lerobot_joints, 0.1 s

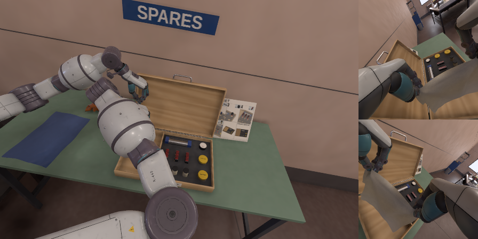R joints 120 44 -81 115 61 -109 101, 707 -172 347, 1 0 -100, 79 -62 0, 0, tips 22 48 153, 30 63 155, 7 59 153. L joints 101 18 -50 77 68 -83 -2, 866 -32 348, -2 1 -100, -65 76 1, 0, tips 17 -59 149, 31 -66 154, 5 -70 155. Torso joints 455. Base. Camera 295 -563 928, 67 31 -67, 52 -84 13
{"right_j1.pos": 120.1, "right_j2.pos": 44.4, "right_j3.pos": -81.1, "right_j4.pos": 115.4, "right_j5.pos": 61.0, "right_j6.pos": -109.2, "right_j7.pos": 100.8, "right_grip.pos": 0, "right_thumb_x.pos": 22.4, "right_thumb_y.pos": 47.9, "right_thumb_z.pos": 153.5, "right_index_x.pos": 30.4, "right_index_y.pos": 63.2, "right_index_z.pos": 155.1, "right_middle_x.pos": 6.8, "right_middle_y.pos": 59.4, "right_middle_z.pos": 152.7, "left_j1.pos": 101.5, "left_j2.pos": 18.3, "left_j3.pos": -50.4, "left_j4.pos": 77.0, "left_j5.pos": 67.6, "left_j6.pos": -83.4, "left_j7.pos": -1.5, "left_grip.pos": 0, "left_thumb_x.pos": 16.5, "left_thumb_y.pos": -58.8, "left_thumb_z.pos": 149.4, "left_index_x.pos": 31.2, "left_index_y.pos": -65.9, "left_index_z.pos": 154.1, "left_middle_x.pos": 5.0, "left_middle_y.pos": -70.5, "left_middle_z.pos": 155.0, "t1.pos": 455.2, "forward.pos": 0.0, "left.pos": 0.0, "turn_left.pos": 0.0}

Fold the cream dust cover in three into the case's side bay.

{"right_j1.pos": 122.5, "right_j2.pos": 44.9, "right_j3.pos": -84.6, "right_j4.pos": 114.5, "right_j5.pos": 62.6, "right_j6.pos": -109.2, "right_j7.pos": 104.6, "right_grip.pos": 0, "right_thumb_x.pos": 26.5, "right_thumb_y.pos": 86.7, "right_thumb_z.pos": 135.0, "right_index_x.pos": 27.9, "right_index_y.pos": 35.7, "right_index_z.pos": 141.5, "right_middle_x.pos": 6.9, "right_middle_y.pos": 51.4, "right_middle_z.pos": 147.8, "left_j1.pos": 102.5, "left_j2.pos": 14.6, "left_j3.pos": -50.8, "left_j4.pos": 71.1, "left_j5.pos": 69.0, "left_j6.pos": -81.8, "left_j7.pos": -7.6, "left_grip.pos": 0, "left_thumb_x.pos": 25.7, "left_thumb_y.pos": -84.9, "left_thumb_z.pos": 136.2, "left_index_x.pos": 28.6, "left_index_y.pos": -43.4, "left_index_z.pos": 143.2, "left_middle_x.pos": 6.3, "left_middle_y.pos": -56.1, "left_middle_z.pos": 148.1, "t1.pos": 456.4, "forward.pos": 0.0, "left.pos": 0.0, "turn_left.pos": 0.0}
